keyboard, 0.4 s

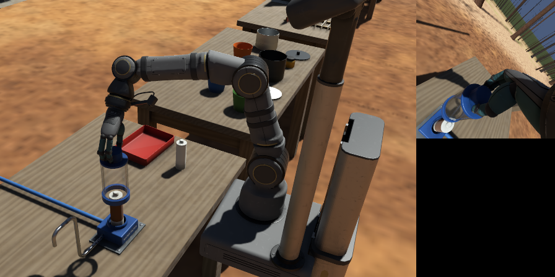R -198 672 935, 0 100 0, -35 0 -94, 36, tips 12 14 105, 18 63 105, 3 62 106. Base. Camera 1003, 4 55 84, 100 -7 0

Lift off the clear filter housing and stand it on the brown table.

> d14 f57 s59 e1 x15
